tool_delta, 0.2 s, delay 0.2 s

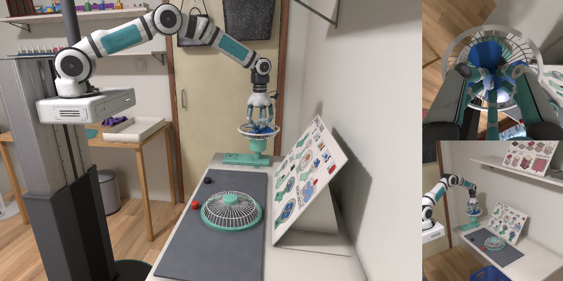R 201 327 1114, 0 100 0, -40 0 -92, 31, tips 0 -23 146, 23 -8 147, 14 19 147, -14 20 146, -24 -8 146. Base. Camera 1405, -1 33 94, 100 3 0

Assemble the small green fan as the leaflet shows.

R499500497500500500509t500494500i507498500m503505500r497505500l495498500 B500500500
